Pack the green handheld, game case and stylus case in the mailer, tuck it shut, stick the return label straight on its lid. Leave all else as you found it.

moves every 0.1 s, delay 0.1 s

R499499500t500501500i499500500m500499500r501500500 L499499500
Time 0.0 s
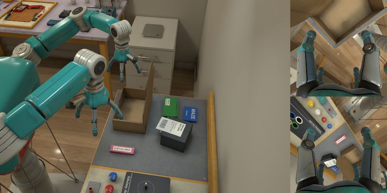C543 R463658395500600500505500600126t500427623i572500623m500572623r428500623e416618341 L476683492500600499495499400126t500573623i573500623m500427623r427500623e424642542

R499502501500501500500t500503501i496500501m500496501r504500501 L497500503500501500500
R500508504500502500500t500507502i489500503m500489503r511500503 L495503509500502500500
R501517507500504500500t500502501i498500501m500498501r502500501 L492508519499503500500
R502525510500506500500t500508502i489500503m500489503r511500503 L488513529498505500500
R503531512500507500500t500500499i501500498m500501498r499500498 L484516535498507501500
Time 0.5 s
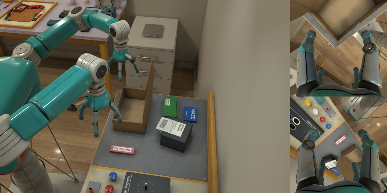C543 R463666397499600500511500599120t500432625i566500625m500566625r434500625e418621342 L473687500500600498490498401126t500573623i573500623m500427623r427500623e419644549

R503535513500508500500t500501498e509510506 L482518539498508501500
R503537513500509499500t500500498i503500497m500503497r497500497e509510507 L482519541498508501500
R504538514500510499500t500502499i501500499m500501499r499500499e510513508 L482519541498507501500
R504538514500509500500t500508501i489500502m500489502r511500502e511514511 L482519541499508501500
R504537513501509500500t500504500i497500500m500497500r503500500 L482519541499508500500
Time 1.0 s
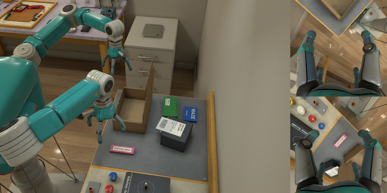C543 R466687405500600499527501596114t500437624i564500624m500564624r436500624e424627347 L463698523498600495475495403126t500573623i573500623m500427623r427500623e403648564

R503532512501508499500t500504499i497500499m500497499r503500499 L484518538498507500500
R502529510500507500500t500502499i499500498m500499498r501500498 L486515533498506501500
R502522508500505500500t500508500i491500499m500491499r509500499 L489511524499505501500
R502514506500503500500t500509500i489500500m500489500r511500500 L493506515
R500506503500502500500t500509500i488500500m500488500r512500500 L496502507500501500500
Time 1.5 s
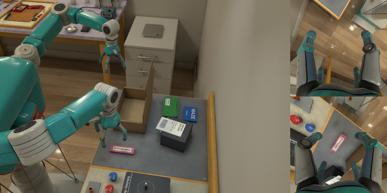C543 R468702410500600500538500592095t500446623i554500623m500554623r446500623e428634351 L456706538497600493465493407126t500573623i573500623m500427623r427500623e391649570

Rt500507500i495500500m500495500r505500500
Rt500505500i495500500m500495500r505500500
Ri498500500m500498500r502500500
Ri487500499m500486499r514500499
Rt500499500i498500500m500498500r502500500
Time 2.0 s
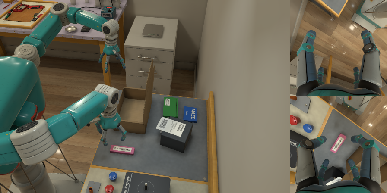C543 R468703410500600500539500592075t500453623i542500623m500542623r458500623e428635351 L456706539497600493465493407126t500573623i573500623m500427623r427500623e391649570

Rt500504500i493500500m500493500r507500500 L499498500
R499497500t500502500i504500500m500504500r496500500 L499497500
Ri503500500
hold
hold
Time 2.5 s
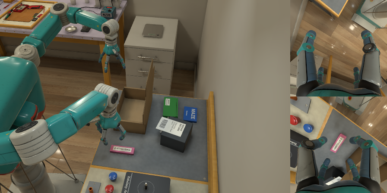C543 R468702410500600500539500592075t500455623i544500623m500544623r456500623e428634351 L456706539497600493465493407126t500573623i573500623m500427623r427500623e391649570

hold
hold
B500500504
B500500511
B500500520
B500501528
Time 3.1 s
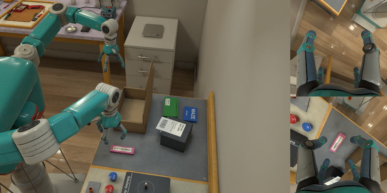C543 R468702413500600500536500593076t500455623i544500623m500544623r456500623e430634353 L453706541497600493468493406126t500573623i573500623m500427623r427500623e387649571

L498498501 B500502534
B500503539
R500499501 B500504545
B500506551
L499499501 B500507556
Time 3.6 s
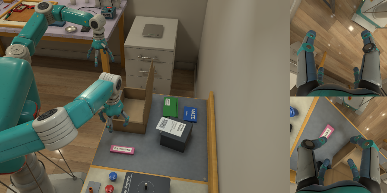C543 R469702431500600500521500598076t500455623i544500623m500544623r456500623e442634366 L434705555498600493483493402126t500573623i573500623m500427623r427500623e364649574

B500509561
L499499500 B500512565
R499499501 B501514569
B502516574
B503518576
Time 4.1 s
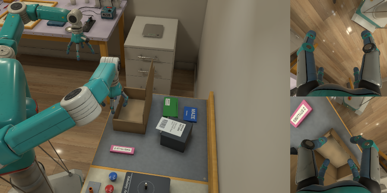C543 R464702464500600500492500600076t500455623i544500623m500544623r456500623e455634390 L394705572500600493512493401126t500573623i573500623m500427623r427500623e326649570

B504521575
B504524573
B504527569
B504530566
B503532567
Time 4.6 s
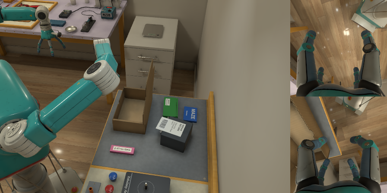C543 R452702494500600500463500593076t500455623i544500623m500544623r456500623e465634425 L353705578502600493540493409126t500573623i573500623m500427623r427500623e285649554

B503535564
L500499500 B502538561
B503542557
B503545552
B502547548
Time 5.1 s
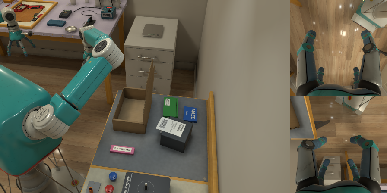C543 R431702521500600500437500578076t500455623i544500623m500544623r456500623e465634459 L312706572504600494566493425126t500573623i573500623m500427623r427500623e255649529

B501550543
B500552538
B500555533
B499557527
B498559521
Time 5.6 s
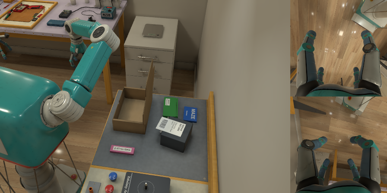C543 R413702537500600500422500563076t500455623i544500623m500544623r456500623e459634483 L286706561506600495580493441126t500573623i573500623m500427623r427500623e238649507

L501498500 B498560517
B498562511
B497564501
B497564494
B495564496
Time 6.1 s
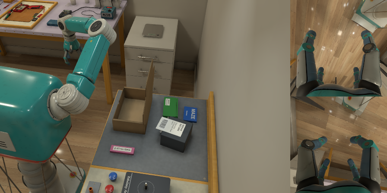C543 R405702543500600499417500556076t500455623i544500623m500544623r456500623e455634493 L277706557506600495585493447126t500573623i573500623m500427623r427500623e234649498

B498565493
B506564506
B522564498
R501501504500500500500 L501502504 B533562483
B541561480
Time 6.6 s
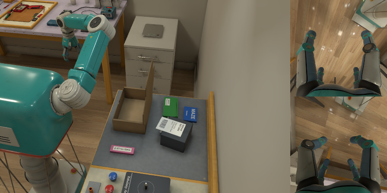C543 R404702555500600500416500554076t500455623i544500623m500544623r456500623e456634506 L275706565506600496586493450126t500573623i573500623m500427623r427500623e234649505

B548560478
B554559477
B558558477
L501499501 B559557477
B557556477
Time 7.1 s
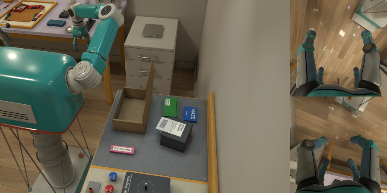C543 R411702586500600500416500554076t500455623i544500623m500544623r456500623e463634537 L282706596506600495586493450126t500573623i573500623m500427623r427500623e241649536

B554555477
B547554477
B537554477
B527553476
B515553476
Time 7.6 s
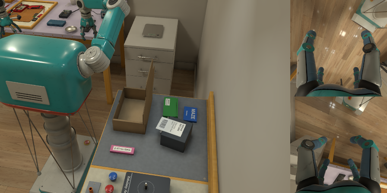C543 R416702611500600500415500553076t500455623i544500623m500544623r456500623e468634561 L287706620506600495586493450126t500573623i573500623m500427623r427500623e246649560

B504553475
B498553472
B496552480
B495549499
B496549491
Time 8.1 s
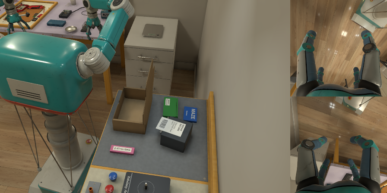C543 R424702608500600500420500559076t500455623i544500623m500544623r456500623e472634555 L296706627506600495583493444126t500573623i573500623m500427623r427500623e250649570

B496549477
L502498499 B496549463
R502499500 B494548460
B493546462
B493543471
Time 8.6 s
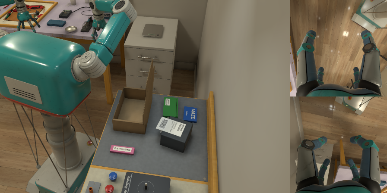C543 R438702599500600500429500571076t500455623i544500623m500544623r456500623e478634540 L315705637505600494573493432126t500573623i573500623m500427623r427500623e261649588

B494541468
B494540452
L503498499 B494538447
R502500499 B494536448
B494533445
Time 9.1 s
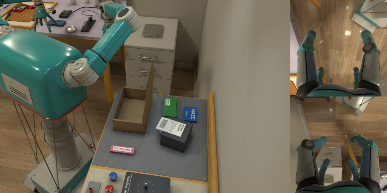C543 R456702581500600500447500585076t500455623i544500623m500544623r456500623e482634518 L344705646504600493556493418126t500573623i573500623m500427623r427500623e279649608

B495531441
R501499499 B495528439
B496526431
L501499499 B496523430
B497521425
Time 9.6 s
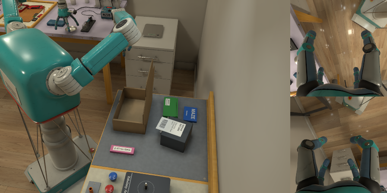C543 R471702559500600500468500595076t500455623i544500623m500544623r456500623e481634488 L378705648502600493535493407126t500573623i573500623m500427623r427500623e308649628

B497518422
R500499499 B498515420
B499512418
B499509416
B500507413
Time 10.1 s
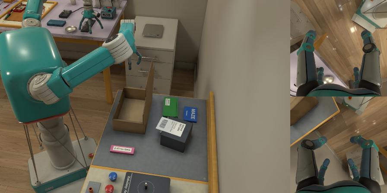C543 R483702526500600500498500600076t500455623i544500623m500544623r456500623e471634456 L421705639500600492506493400126t500573623i573500623m500427623r427500623e348649642

B501503416
B502500416
L500499499 B502498416
B502495417
B502492420
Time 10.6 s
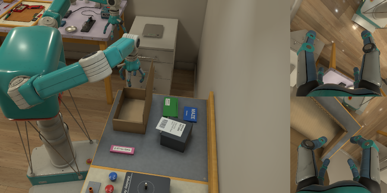C543 R485702488500600500532500595076t500455623i544500623m500544623r456500623e452634428 L465705615497600493471493404126t500573623i573500623m500427623r427500623e394649643

R500498500 B502489424
B502487427
B502484433
B501481438
B500478441
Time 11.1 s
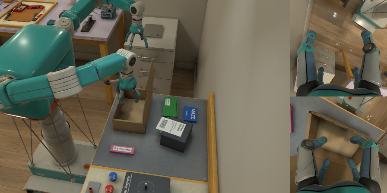C543 R480702460500600500556500583076t500455623i544500623m500544623r456500623e430634409 L494705588495600494448493415126t500573623i573500623m500427623r427500623e436649631

B500476444
B500474444
B500472447
B500470447
B501468449
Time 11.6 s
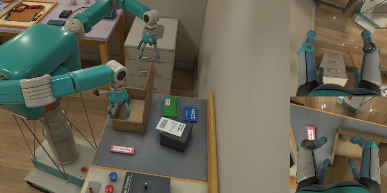C543 R471702440500600500570500571076t500455623i544500623m500544623r456500623e412634400 L509705564494600495433493427126t500573623i573500623m500427623r427500623e460649617

B503466451
B505465459
L500499500 B505463473
B505462486
B504461486
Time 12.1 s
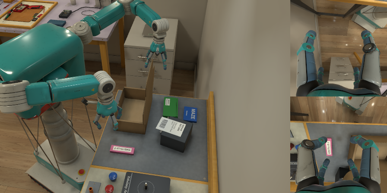C543 R462702427500600500580500560076t500455623i544500623m500544623r456500623e398634395 L518706543494600496423493437126t500573623i573500623m500427623r427500623e477649603

B504460487
B504460487
L499499500
B511459500
R499498502 B526459500
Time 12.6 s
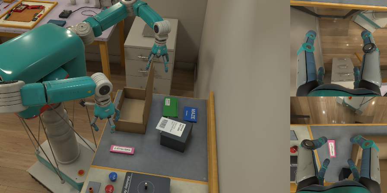C543 R459701422500600499583500556076t500455623i544500623m500544623r456500623e394634393 L520705536494600496419493441126t500573623i573500623m500427623r427500623e484649597

B539460513
L504502499 B543462519
B539462522
R497496502 B527462523
hold
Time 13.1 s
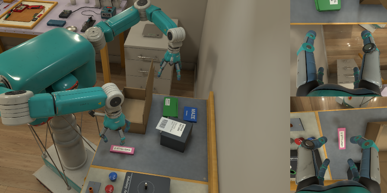C543 R473702408500600500584500554076t500455623i544500623m500544623r456500623e407634382 L536706521493600497418493443126t500573623i573500623m500427623r427500623e500649584

hold
hold
hold
R500501497
L500499501
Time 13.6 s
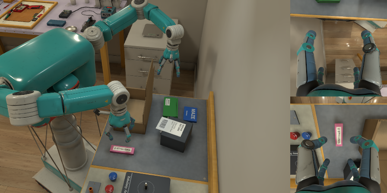C543 R477703412500600500582500558076t500455623i544500623m500544623r456500623e412634382 L535706527494600496421493439126t500573623i573500623m500427623r427500623e495649589

hold
hold
hold
hold
L498500495 B500500501
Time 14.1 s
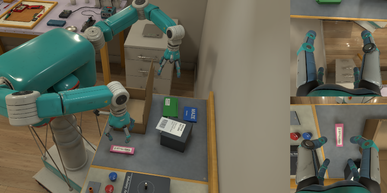C543 R476702412500600500582500558076t500455623i544500623m500544623r456500623e411634382 L535706527494600496421493439126t500573623i573500623m500427623r427500623e496649588

L499502486
L498505475
R502499502 L500509469500499500500
R502499503500499500500 L499511462
L498510457500499499500
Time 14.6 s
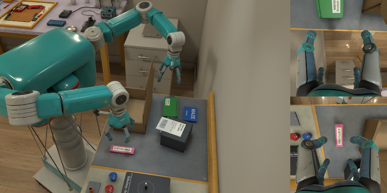C543 R476702413500600500581500558076t500455623i544500623m500544623r456500623e411634383 L534710513493600496421492439126t500573623i573500623m500427623r427500623e503652578

R498498499 L499511453
R498499498500501500500 L500512452
R498499499 L500512453
L499511455e511508458
R499498500 L499509460e507504462
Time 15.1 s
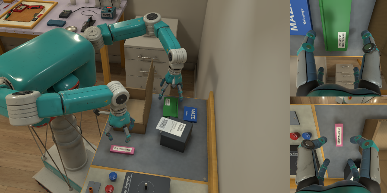C543 R476702412500600500582500558076t500455623i544500623m500544623r456500623e411634382 L535717487493600496422492438126t500573623i573500623m500427623r427500623e512658556

R499499500 L500508466e505505468
R499499500 L500505477499500499500e502505479
L499502488e501505490
L499499495500500499500
hold
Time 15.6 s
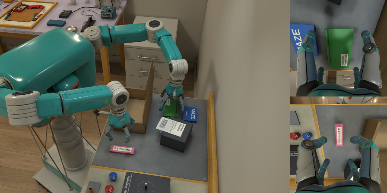C543 R476702412500600500582500558076t500455623i544500623m500544623r456500623e411634382 L535720475494600496422493438126t500573623i573500623m500427623r427500623e513661545

hold
hold
hold
hold
L498504505t500498501i496500501m500504501r504500501
L497510509t500492503i489500504m500511504r511500504
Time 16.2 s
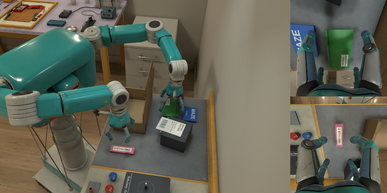C543 R476702412500600500582500558076t500455623i544500623m500544623r456500623e411634382 L535720475494600496422493438126t500573623i573500623m500427623r427500623e513661546

L497513509t500497501i496500502m500504502r504500502
L498514505t500493502i490500503m500510503r510500503
L499513502t500500498i501500498m500499498r499500498
L499511501t500500498
L499506500t500501498i508500497m500497497r497500497
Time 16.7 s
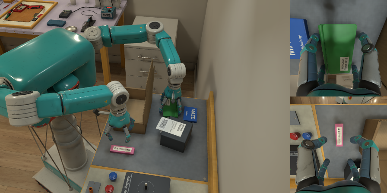C543 R476702412500600500582500558076t500455623i544500623m500544623r456500623e411634382 L534728478494600496422493438116t500566625i564500626m500436626r436500626e513664548

Lt500497500i497500500m500503500r503500500
Lt500488502i484500502m500515502r515500502
Lt500487502i480500503m500518503r518500503
Lt500483501i475500501m500526502r524500501
L498501500t500484500i474500500m500530501r523500500
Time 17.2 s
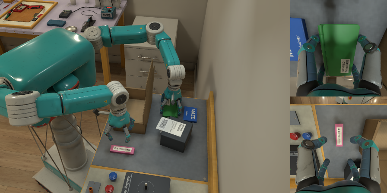C543 R476702412500600500582500558076t500455623i544500623m500544623r456500623e411634382 L534729478496600497422495437108t500559625i559500625m500437624r444500626e513664548

Lr521500500
hold
hold
hold
Lm501528501
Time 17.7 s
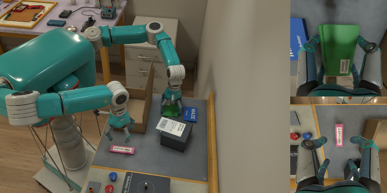C543 R476702412500600500582500558076t500455623i544500623m500544623r456500623e411634382 L534729478496600497422495438106t500557624i558500625m500438624r445500626e513664548

hold
L498500500
L498491500
L498479501
L498465507i475499500m501526501r520499500
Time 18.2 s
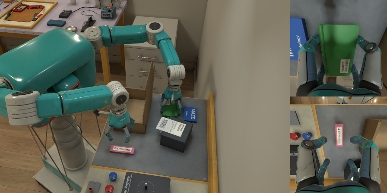C543 R476702412500600500582500558076t500455623i544500623m500544623r456500623e411634382 L534727478495600497422494438105t500558624i558500625m500439625r445500626e513663548

R499498501 L496456515m501526501r520499500
L494455523500501499500m502526501
L493455529500501498500m502526501
L493456532500501497500m502526501
L493456532m502526501
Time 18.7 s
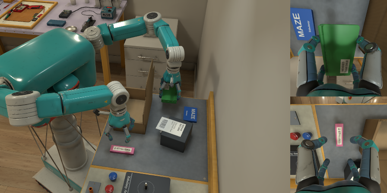C543 R476702412500600500582500558076t500455623i544500623m500544623r456500623e411634382 L532704489497600496421495439105t500558624i558500625m500439625r445500626e509652562

L493456531501501498500m502526501e486479527
L492456531501501498500m502526501
L491456531501500498500m502526501
L489457531500500498500m502526501
L481461529500501497500m502526501
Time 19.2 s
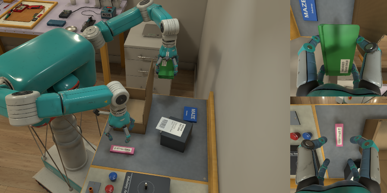C543 R476702412500600500582500558076t500455623i544500623m500544623r456500623e411634382 L527681507502600497420500440105t500558624i558500625m500439625r445500626e501642576

L471466525501501497500m503526501
L459477519501501498500m503526501
L451489511501501498500m503526501
L450501499501501498500m503526501
L453510487501501498500m503526501
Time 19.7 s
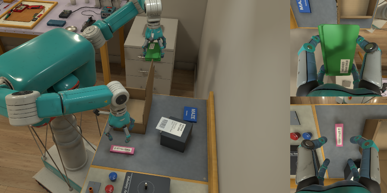C543 R476702412500600500582500558076t500455623i544500623m500544623r456500623e411634382 L507669517507600498419505442105t500558624i558500625m500439625r445500626e494639586

L463520474m503526501e511495481
L475526466m503526501
L483529462m503526501
L488530460t501485501m504526501
L490530460t501485501m504526501
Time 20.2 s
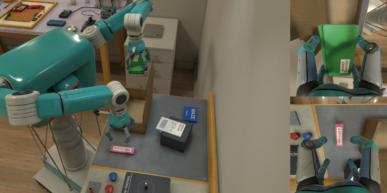C543 R476702412500600500582500558076t500455623i544500623m500544623r456500623e411634382 L492685497509600499419506442105t500558624i558500625m500439625r445500626e503639568

L490530460t501485501m504526501
L490529460t501485501m504526501e513509453
L491528460t501485501m504526501e509510452
L491526464t501485501m504526501e506512457
R499499501 L492522471t501485501m504526501
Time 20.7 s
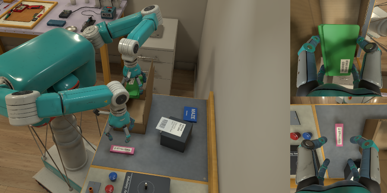C543 R476702412500600500582500558076t500455623i544500623m500544623r456500623e411634382 L487702475508600499419506442105t500558625i558500625m500439625r445500626e510645542

L495514480t501485501m504525501
L497506489t501485501m504525501
L498502496t501485501m505525501
Lt501485501m505525501
Lt501485501m505525501
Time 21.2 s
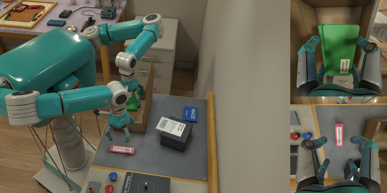C543 R476702412500600500582500558076t500455623i544500623m500544623r456500623e411634382 L486707469508600499419506442105t500558625i558500625m500439625r445500626e511648535

Lt501485501m505525501
L499499501t501485501m505525501
L499506501t501485501i474500500m505525501
L499516500t501485501m505525501
L499527500t501485501m505525501
